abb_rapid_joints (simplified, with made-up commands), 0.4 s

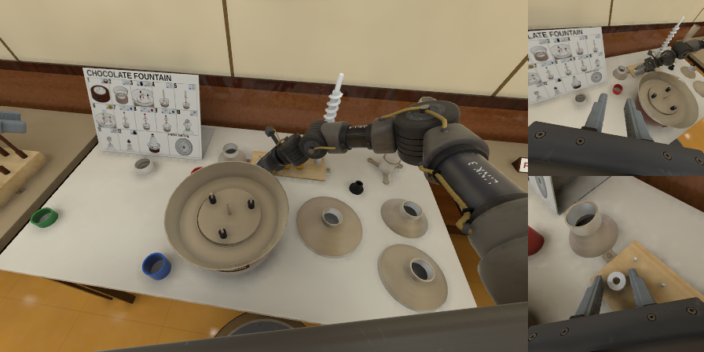R joints 79 18 -114 76 -19 -12 -82, 675 -44 26, 47 47 -74, 71 -71 0, 40. L joints 89 87 -62 115 -58 25 -94, 490 409 389, 54 -61 -57, -75 -66 0, 28. Torso joints 672. Base. Camera 125 -7 641, 62 -6 -78, -9 -100 0
T_ROB_R: MoveAbsJ [78.7,18.3,-113.6,76.0,-19.4,-12.3,-82.5], v10, fine, tool0;
T_ROB_R: g_MoveTo 39.9;
T_ROB_L: MoveAbsJ [89.0,86.8,-62.5,114.6,-58.2,25.0,-94.1], v10, fine, tool0;
T_ROB_L: g_MoveTo 28.2;
Set_torso [671.7];
Set_base [0.0,0.0,0.0];

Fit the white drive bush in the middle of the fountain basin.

T_ROB_R: MoveAbsJ [78.7,18.2,-113.6,75.9,-19.5,-12.2,-82.5], v10, fine, tool0;
T_ROB_R: g_MoveTo 0.0;
